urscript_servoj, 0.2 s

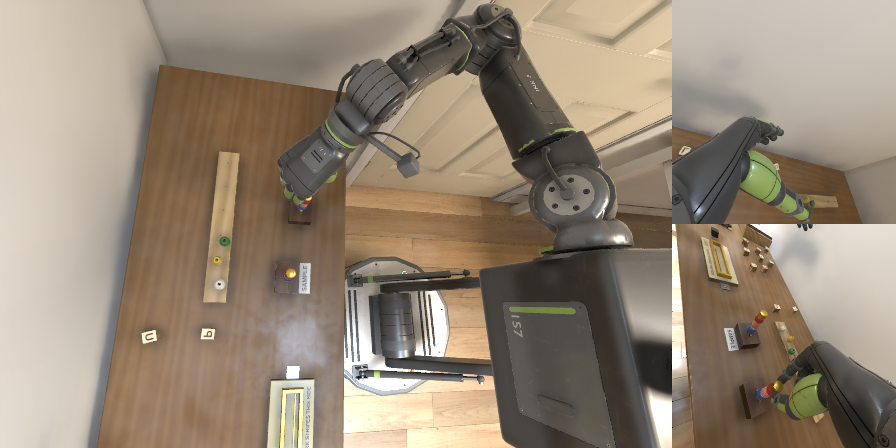R joints 37 79 -29 124 86 -64 -1, 405 -284 106, 1 0 -100, 77 64 0, 5, tips 16 32 125, 16 60 126, 7 45 70, -9 41 62, -22 41 56. L joints 52 25 -14 92 70 -74 68, 591 108 259, -1 -95 -30, -97 -7 24, 96, tips 15 12 123, 21 -106 124, 4 -106 125, -13 -107 122, -28 -104 102. Torso joints 355. Camera 480 -100 662, -22 -22 -95, -98 5 21
servoj([0.6378, 1.3722, -0.5137, 2.1571, 1.5094, -1.1184, -0.0124]) # right
rq_move(241) # right
set_thumb([0.016, 0.032, 0.125]) # right
set_index([0.016, 0.060, 0.126]) # right
set_middle([0.007, 0.045, 0.070]) # right
set_ring([-0.009, 0.041, 0.062]) # right
set_little([-0.022, 0.041, 0.056]) # right
servoj([0.9020, 0.4448, -0.2411, 1.6046, 1.2304, -1.2917, 1.1845]) # left
rq_move(0) # left
set_thumb([0.015, 0.012, 0.123]) # left
set_index([0.021, -0.106, 0.124]) # left
set_middle([0.004, -0.106, 0.125]) # left
set_ring([-0.013, -0.107, 0.122]) # left
set_little([-0.028, -0.104, 0.102]) # left
set_torso([0.355])

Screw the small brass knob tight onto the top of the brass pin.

rq_move(225) # right
set_thumb([0.015, 0.028, 0.124]) # right
set_index([0.016, 0.064, 0.125]) # right
set_ring([-0.009, 0.041, 0.063]) # right
